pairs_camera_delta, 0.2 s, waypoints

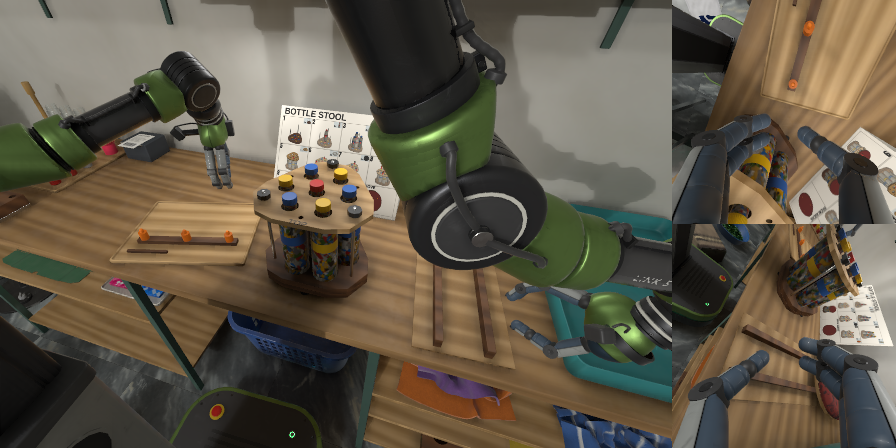R 300 141 497, -62 4 78, -3 -100 3, 32, tips 0 -25 145, 12 24 147, -12 24 147. L -263 -110 725, 1 81 59, -13 -58 80, 29, tips 0 24 146, 12 -23 146, -12 -23 147. Base. Camera 604, 0 -77 -64

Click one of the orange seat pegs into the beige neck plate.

R: position x=+0 y=+0 z=+0 rotation rx=+0.1 ry=+0.0 rz=+0.0 grip=-1 thumb thumb_x=+0 thumb_y=+0 thumb_z=+0 index index_x=+0 index_y=+0 index_z=+0 middle middle_x=+0 middle_y=+0 middle_z=+0 | L: position x=-16 y=+43 z=+45 rotation rx=-0.4 ry=+0.5 rz=+0.2 grip=+1 thumb thumb_x=+0 thumb_y=+0 thumb_z=+0 index index_x=+0 index_y=+0 index_z=+0 middle middle_x=+0 middle_y=+0 middle_z=+0 | base forward=+0 left=+0 turn_left=+0.0
